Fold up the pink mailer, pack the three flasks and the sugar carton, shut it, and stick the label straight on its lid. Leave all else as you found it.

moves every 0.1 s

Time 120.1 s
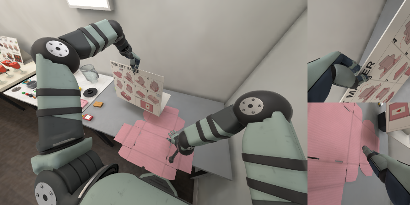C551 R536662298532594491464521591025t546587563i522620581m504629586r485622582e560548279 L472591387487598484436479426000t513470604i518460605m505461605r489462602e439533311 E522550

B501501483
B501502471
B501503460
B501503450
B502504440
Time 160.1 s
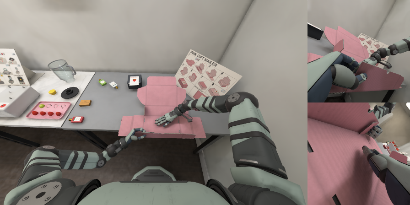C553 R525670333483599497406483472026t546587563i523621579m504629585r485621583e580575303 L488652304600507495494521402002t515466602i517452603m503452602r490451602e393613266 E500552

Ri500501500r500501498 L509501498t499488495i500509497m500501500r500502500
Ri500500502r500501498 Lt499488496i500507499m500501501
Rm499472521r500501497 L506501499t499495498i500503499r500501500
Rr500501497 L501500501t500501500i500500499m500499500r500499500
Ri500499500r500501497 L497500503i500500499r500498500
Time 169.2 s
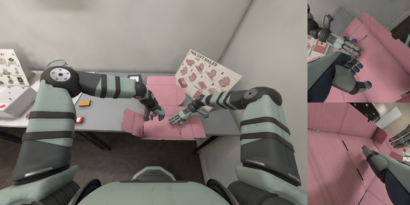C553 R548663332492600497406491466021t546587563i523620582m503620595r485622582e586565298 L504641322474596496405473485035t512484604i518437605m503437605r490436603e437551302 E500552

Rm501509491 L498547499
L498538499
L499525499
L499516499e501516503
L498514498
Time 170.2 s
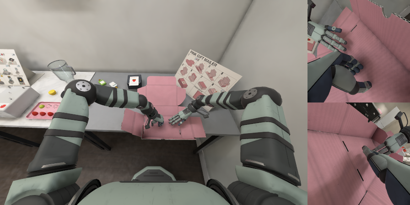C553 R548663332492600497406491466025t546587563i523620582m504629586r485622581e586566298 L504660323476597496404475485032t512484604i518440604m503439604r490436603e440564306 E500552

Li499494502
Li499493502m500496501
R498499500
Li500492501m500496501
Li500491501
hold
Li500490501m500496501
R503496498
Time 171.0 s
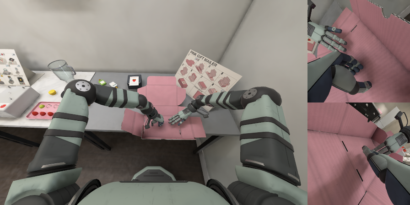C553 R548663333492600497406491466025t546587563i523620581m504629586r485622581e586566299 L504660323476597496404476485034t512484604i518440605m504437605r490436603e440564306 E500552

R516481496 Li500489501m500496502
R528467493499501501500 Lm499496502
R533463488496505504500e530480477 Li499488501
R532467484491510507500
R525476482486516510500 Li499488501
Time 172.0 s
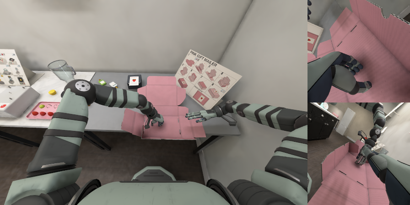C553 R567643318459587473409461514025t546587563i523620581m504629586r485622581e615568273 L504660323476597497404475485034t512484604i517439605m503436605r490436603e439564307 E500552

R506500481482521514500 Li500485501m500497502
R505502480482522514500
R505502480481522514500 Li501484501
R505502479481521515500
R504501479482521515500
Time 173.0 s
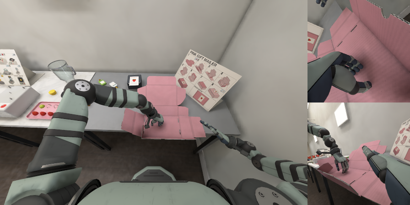C553 R572643296405529490481471594025t546587563i523620581m504629586r485622581e626583240 L504660324476597497404476485035t512484604i518438605m504436606r490436603e439564307 E500552

R503501478482522514500
R503501478481522515500 Li500482500m499498501
R502501478481521515500
R501501479483519513500
R501501488490512507500
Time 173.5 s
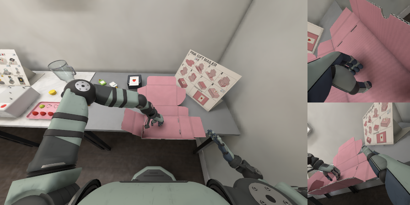C553 R573643285403505522522504597025t546587563i523620581m504629586r485622581e626583234 L504660324476597497404476485035t512484604i517438605m503436606r490436603e439564307 E500552

R500500496
Li501482499m499499501
Li501481499
Rt501500500
Rt511492504i499496505m500498502
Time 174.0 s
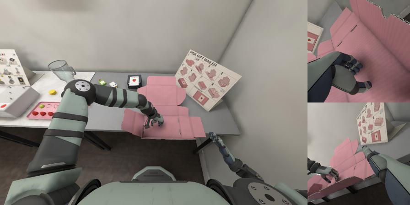C553 R574643284403504526526507596025t547587563i523620581m504629586r485622581e627583234 L504660324476597496404476485036t512484604i518436605m503437605r490436603e439564307 E500552

Rt519470518i498489511m500488510r500498503
Rt510445533i496476519m499478515r502486513 Li501483500m500499501
Rt480426538i496474518m499468516r503477516
Rt454428525i497481511m500475510r503477515
Rt457452511i499489505m500483504r502484508
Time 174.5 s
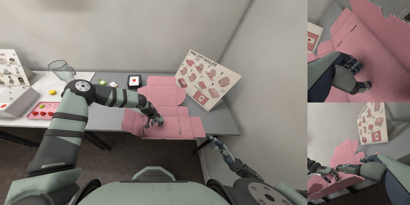C553 R574643285403504526526507596068t544516604i518594602m503598604r488602597e627583234 L504660324476597497404476485036t512484604i518436605m503437605r490436603e440564307 E500552

Rt474473499m500492501r501488505
Rt490489498i500498501 Li500483501
Rt494495499
R497505500t494503501i500493502m500497501r501497500
R487522501t496507501i500491501m500494500r500494500 Li500483500m500499500
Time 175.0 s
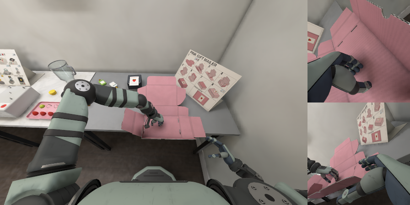C553 R573644285403504526526507596081t515490604i518588604m503589605r489590602e627584235 L504660324476597496404476485036t512484604i518436606m503436606r490436603e440564307 E500552

R475536501t498510501m500491500r500491500e489544529
R465530503t499506500i500495500m500490500r500490500e489538517 Li500484499m500500499
R462515506t500504500i500495500m500495500r500495500e492524508 Lm500501499
R469500516502497499500t500504500m500495500r500495500e496508509 Li499483499
R477493525504492498500t500505500m500499500r500496500e499498510
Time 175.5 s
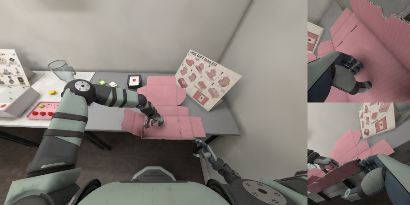C553 R557654288403503524524506597065t513500605i518577605m503579605r489579602e622599245 L504660324476597496404476485036t512484604i518436605m503437605r490436603e439564307 E500552

R484491531506489497500t501519500i500490501m500494500
R485491532509488497500t501525498i500487500m500492500r500494500
R480494526512488497500t502535492i500480497m500487498
R476497519512490497500t499492499i500504499m500497500r500497500
R476500511510494498500t499482501i500511500
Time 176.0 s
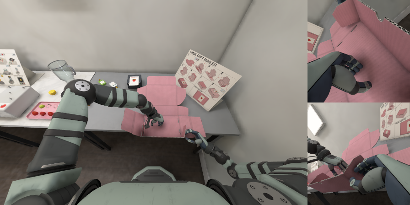C553 R548651301400506505505488599020t514530601i517558604m503567604r489572602e620599253 L504660323476597496404476485035t512484604i518437605m503437605r490436603e439564307 E500552

R479501505507498499500t499491503i500503501m500499501r500498500
R480502503505500500500t500506501i500491501m500494501r500495500 Li500484501
R483502503503500500500t500512500i500488500m500490500r500491500
R488502501t500505500i500493500m500489500r500489500
R494500500t500498500i500503500m500489500r500489500
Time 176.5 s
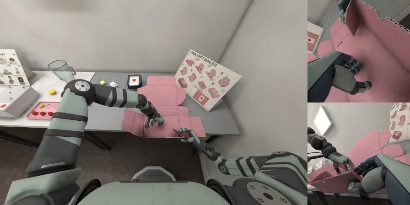C553 R539652303400506504503480598027t513520605i517558606m503560605r489564602e616604258 L504660324476597496404476485035t512484604i518437606m503437605r490436603e439564307 E500552

R496500500t501509498i500495499m500499499r500491500
R496500500t502525492i500486496m500498498
R496500499t505538482i499477492m500496496
R496500499t504534482i499480492m500492497
R497500500501500500500t504524487i500483493m500491498r500498500
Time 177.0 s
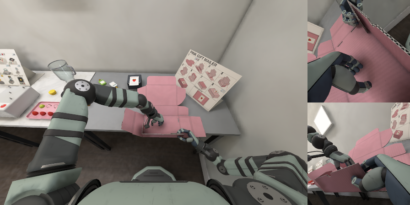C553 R537652303400507504503480598005t513535601i517550603m503555603r489555602e616605259 L504660324476597496404476485035t512484604i518436606m503437605r490436603e440564307 E500552

R497500500t503521489i501481492r500496500
R496499500t503522488i499479491m501495499r500495500
R494498500t501522488i496483492m501497499
R494499500t501517492i500487495m500499499 Li500483499
R493499500t501513495i500489496m499500500
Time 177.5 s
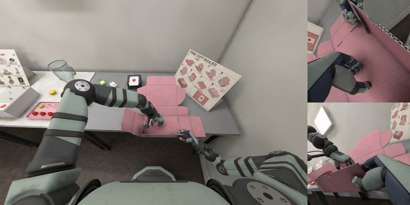C553 R537652303400506505503479598002t513535601i516549604m504550602r489550602e615605259 L504660324476597496404476485035t512484604i517437606m503437605r490436603e439564307 E500552

R492500499t501512496i500488496
R492500499t501511496
R492500499t501509496i500489496m501500500
R493500499t500508497i501491497
Rt500506498 Li501481501
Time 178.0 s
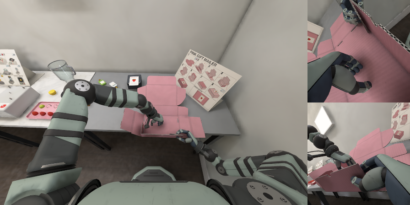C553 R535652302400506505503479598003t513534602i517549604m503550603r489550602e615606259 L503660324475597496404475485034t512484604i517438604m503438605r490436603e439564307 E500552

Rt500508498i500491497 Lm500499501
Rt500508497m500501501
Rt500511496i499491497m500499501r500498500 Li501480500
Rt500508497i500494498m500499500r500499500 Lm501498500
R498499502t500502499i500498499m500499499 Li502479500
R501499504500500500500t500499500i500501500m500501499r500501500
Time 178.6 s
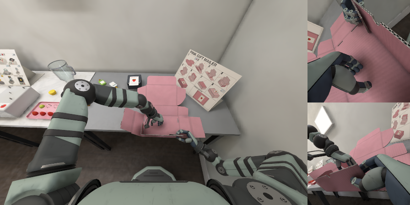C553 R535652302400506504503479598004t513533603i518548604m504550603r489549602e615605259 L504660324475597497404475485034t512484604i517438605m504437605r490436603e439564307 E500552

R503498505500501500500r500502500 Lm500499501
R506498504r500501500
R511498503502501500500m500501500r500501500 Lm499501500
R516499502504501500500t500501499i500502500m500503500r500503500 Li501479499
R518499502505500499500t500496499i500507500m500507501r500508500
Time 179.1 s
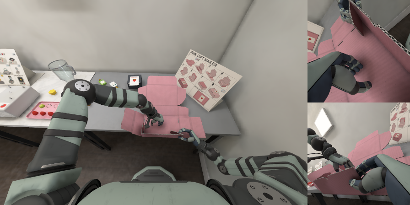C553 R539651304400506505504477597011t513527604i517550604m504551603r489550602e616605258 L504660324476597497404476485035t512484604i518437605m504436605r490436603e440564307 E500552

R522499502505500499500t500498499i500504500m500504501r500505500
R534498503506500500500t500495500i500506501m500506502r500507500
R545496504505500500500t500496500r500504500e506497485
R540494508496499500500t500493501i500506501m500508501r500506500e510487485
R530493512486498499500t500491501i500508500m500510501r500508500e512479490
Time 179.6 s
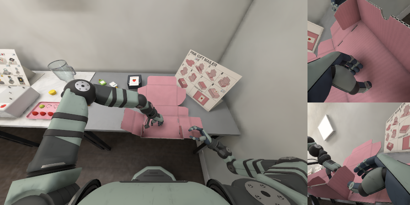C553 R558650306400507505503472596027t512520603i517559605m504560605r489560602e619602253 L504660324476597496404475485035t512484604i518437605m503437605r490436603e439564307 E500552

R520493515481497499500t500489501i500511500m500512501r500510500e512474492
R516493515480497499500t500488501i500512500m500512501r500511500 Li501478500
R514493515480497500500t500488500i500512500m500512500r500511500
R514494516481498500500t501500500i500499500m500499500r500499500
R513495518481498499500t501500500i500499500m500499500r500499500
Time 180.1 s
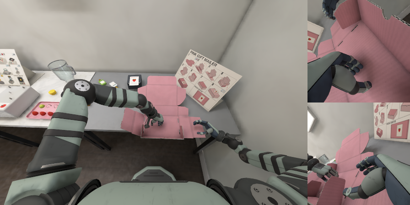C553 R567646314400508497498507600057t512506605i518574605m504576606r489574603e624590249 L504660324476597496404475485035t512484604i518438606m503437605r490436603e440564307 E500552

R512496519480498499500t500498500i500501500m500501500r500502500
R510497522480498500500t500492500i500508500m500508500r500508500 Li501477499
R507499525481498500500t500490500i500510500m500511500r500511500
R503501528481498501500t500489499i500509500m500511499r500511500
R502503531480498501500t500489499i500508500m500509500r500509500 Li501477498
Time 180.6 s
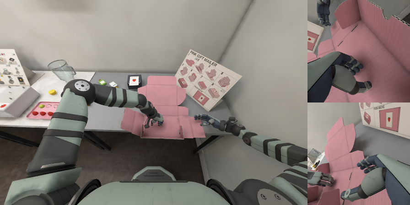C553 R572645325401506492494538592069t513499605i518579606m504582606r489580603e623586254 L504660324476597496404475485035t512484604i517438606m503437605r490436603e440564307 E500552

R500504532480498501500t500491499i500508499m500506500r500508499
R500504533481499501500m500503500
R499504533481499501500i500503499 Li501477499
R498504533481499501500
R493504531482499501500
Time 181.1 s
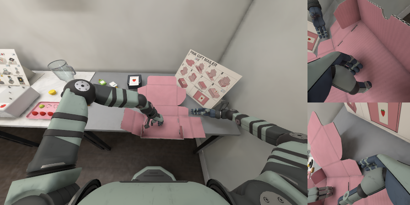C553 R572647343401498488490571570081t513489603i518589604m504590605r489590602e615589270 L504660324476597496404475485035t512484604i518437605m503437605r490436603e440564306 E500552

R485503527485499501500
R472502516491500501500
R466500503498500500500 Li502476499
R476497487507498499500 Lm501499500
R490494476515496498500
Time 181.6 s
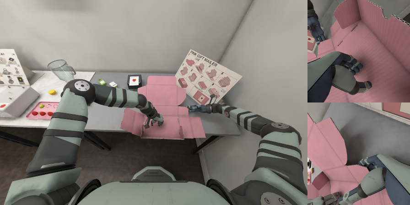C553 R560648349401496486488578562081t513489603i518589604m504590605r489590602e611589277 L504660323476597496404475485035t512484604i518437605m503437605r490436603e440564306 E500552

R497493471518495498500
R498493471518495498500 Li501477499
R497493471517495498500 Lm499500500
R494492473516496497500
R485492478510500496500
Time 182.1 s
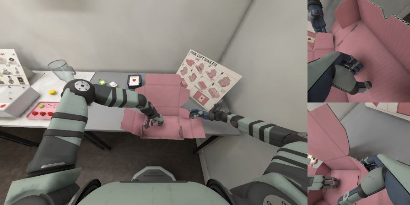C553 R558644334403506478485555582081t513489603i518590604m504591605r489590602e619584266 L504660323476597496404475485035t512484604i518437605m503436605r490436603e439564306 E500552

R475491485504506495500i500499500
R469491491501509494500m500498500e506494488
R467493496500510493500e503497494 Li501478499
R467496502500511493500i501500500 Li501478500
R467498509500511493500
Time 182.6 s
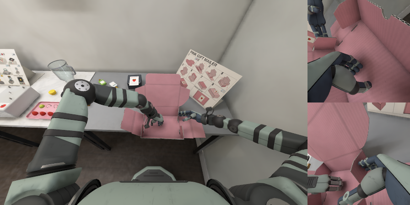C553 R543641331402518495505553585081t513489603i517586605m503589605r489590602e621581262 L504660324476597496404475485035t512484604i518437605m503436605r490436603e439564307 E500552

R469501514500510493500i501503499
R472505518499509494500m500501500 Li501478499
R476509520499509494500i500503499
R482510519500508495500
R490506512501505497500
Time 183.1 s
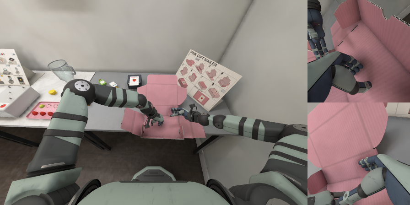C553 R531644339404528509523552582081t513489603i518588605m503590605r489589602e614582274 L504660324476597496404476485035t512484604i518437606m503436605r490436603e440564306 E500552

R497503505
R500501501500501500500r500502500
hold
Rr500503500 Li501477499
hold
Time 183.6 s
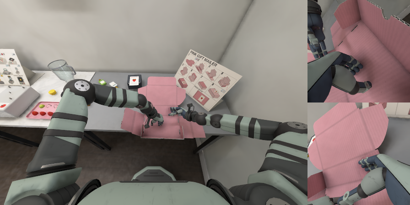C553 R529645342405530513527551581081t513489603i518589604m503590605r489589603e613582276 L504660324476597496404476485035t512484604i517437606m503436605r490436603e440564307 E500552

Rr500503499
hold
R501501500r500503499
R502501500 Li501477498
hold
Rr500503499
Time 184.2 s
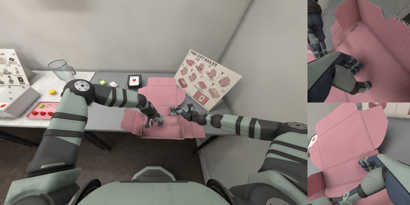C553 R530645342405530513527551581081t513489603i518589604m503590605r490590602e614582275 L504660324476597496404475485035t512484604i518437605m503436605r490436603e440564306 E500552

hold
hold
R508496492500497502500r499503499 Li502478499
R521489479500492505500
R534487471500489507500
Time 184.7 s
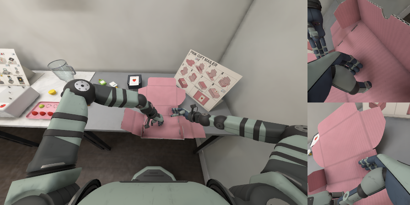C553 R532644339404528510524552582081t513489603i518589604m503590605r490592602e617581270 L504660323476597496404476485036t512484604i518436605m503436605r490436603e440564306 E500552

R541489472501489507500t500503501m500499500r499500500
R534491481505492506500t500509501i500496501m500496500r500494501
R520492494511495504500t500512501i500493501m500492500r500490501
R508493504516497502500t500513500i500490500m500490500r500488500 Li501478500
R503492508518499502500t500512500i500492499m500489500r500488500
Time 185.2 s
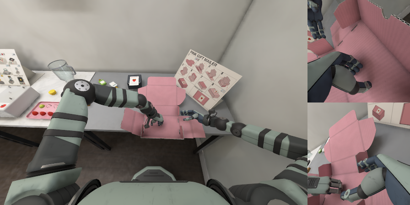C553 R547638330402519498506540591069t513501604i518580607m503583605r489583602e623580257 L504660324476597496404475484036t512484604i518437605m503436605r490436603e440564307 E500552

R502492509518500502500t499511500m500489500r500489500
R502493509517500503500t499506500i500495499m500489500r500489500
R500493510517499503500t500506500i500493500m500489500r500490500
R499494511518499502500m500495500r500495500 Li501478499
R495496515517500502500i500494500m500496500r500496500e491516515
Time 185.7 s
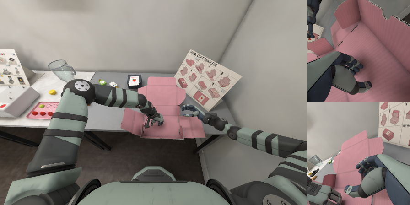C553 R548634335401515503504509600044t513512604i518570605m503567605r489568602e621584261 L504659324476597496404476485035t512484604i518437606m503436605r490436603e440564307 E500552

R490500521516500502500t500499500i500499500m500499500
R482507528511500502500t500508500i500495500m500497500 Li501477498
R474513533t500501500i500498500m500499500
R477513526t500505500i500496500m500498500
R488506513t500497500i500499500m500501500
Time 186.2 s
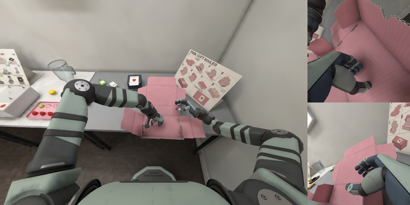C553 R539637349401512504503493600037t513516604i518565605m504565605r489566602e611594274 L504660323476597496404476485035t512484604i518437605m503436605r490436603e440563306 E500552

Ri500501500
Ri500501500m500501500
hold
hold
R499511497
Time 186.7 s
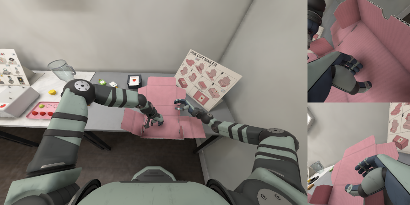C553 R538638350401512505504493600040t513513604i518565605m504566605r489566602e611595275 L504660324476597496404475485035t512484604i518437605m503436605r490436603e440564306 E500552

R499519493
R499511488
R499496484
R499490481t499500500
R499489480499500500500
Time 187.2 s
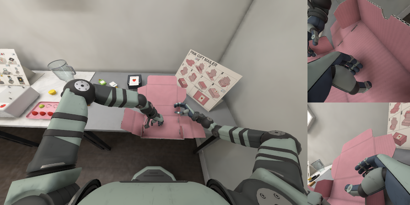C553 R537640343401512505504493600040t513513604i518565605m504566605r489566602e612595273 L504660324476597496404475485035t512484604i518437605m503436605r490436603e440564306 E500552

R499491480498500500500 Li501478500
R499493479498500500500
R500496479498500500500 Li501479500
R499498478497500500500
R499501478 Li501478499
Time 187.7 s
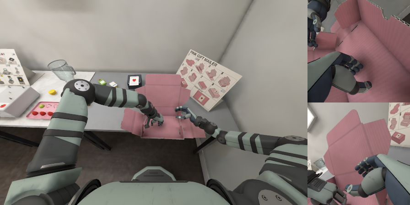C553 R537637332401512505505497600040t513513604i518565605m504566605r489566602e618590266 L504659324476597496404476485035t512484604i518437606m503436605r490436603e440563306 E500552

R499504478498500500500
R499508481498500501500r501499500e504504490
R499511484
R500508491499499500500r500499500
Li501478498
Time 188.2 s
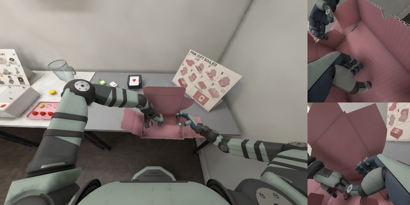C553 R536640324401512504504499600040t513513604i518565605m504566605r491566602e619592262 L504660324476597497404476485035t512484604i517437606m503436605r490436603e440564307 E500552

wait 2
R500500500500500500500
Rr498499500
Rr498499500
Rr498499500
R500500500500500500500r498499500
Rr498499500
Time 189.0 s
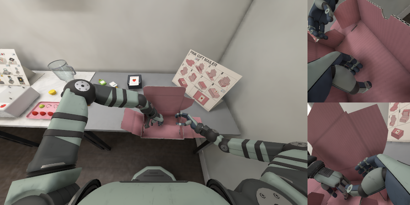C553 R536640324401513504504498600040t513513604i518565605m504566605r490566602e619591262 L504660324476597496404475485035t512484604i518437605m503436605r490436603e440564307 E500552

Li501478500
hold
Rt500498500i500502500m500502500r499501500 L499502498t500503500i501475499m500498500r500498499
R501503500498500501500t500494500i500506500m500506500r499506500 L499482498m500497500r500497499
R501504499497501501500t500491500i500509500m500509500r499510500 L500462496499500500500t501500500i502480498m500501500r500501500
